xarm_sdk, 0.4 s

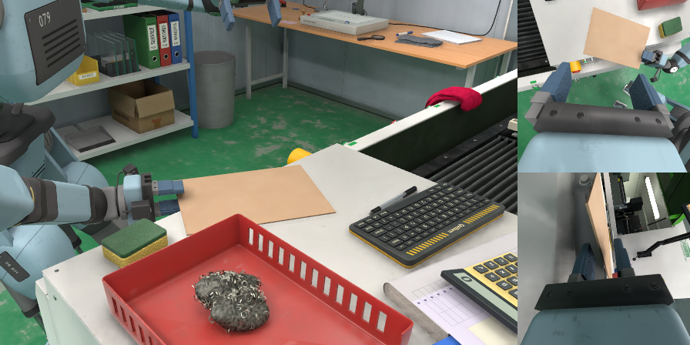R 440 -274 3, 97 26 0, 0 0 100, 32. L 580 -58 312, 26 -59 -76, -91 -41 0, 94. Camera 644 -1145 527, -4 88 -47, 100 5 0
right.set_servo_cartesian([439.7, -274.0, 2.9, 89.9, 0.3, 105.1])
right.set_gripper_position(290)
left.set_servo_cartesian([580.2, -57.8, 312.1, -180.0, -40.1, -66.0])
left.set_gripper_position(850)

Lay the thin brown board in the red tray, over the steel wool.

right.set_servo_cartesian([454.1, -270.2, 1.9, 90.0, 0.3, 105.1])
left.set_servo_cartesian([580.2, -57.9, 312.1, -180.0, -40.1, -66.0])
